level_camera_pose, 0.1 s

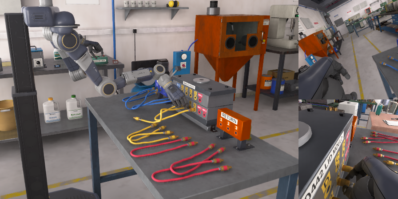R 196 514 1479, 48 86 17, 32 0 -95, 1, tips 14 38 123, 15 64 127, 6 45 63, -10 43 56, -22 42 51. L -354 340 2053, 42 91 -3, -78 34 -53, 19, tips 15 -23 124, 15 -71 125, 6 -43 74, -10 -40 66, -21 -39 60. Base. Camera 1445, 0 31 95, 100 0 0
R549629620548586517532500405001t500500500i500500500m500500500r500500500l500500500 L411585763542591497422534447019t500500500i500500500m500500500r500500500l500500500 B500500500

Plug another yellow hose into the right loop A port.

R549629620548586517532500405000t501516494i505473490m500500499l501500500
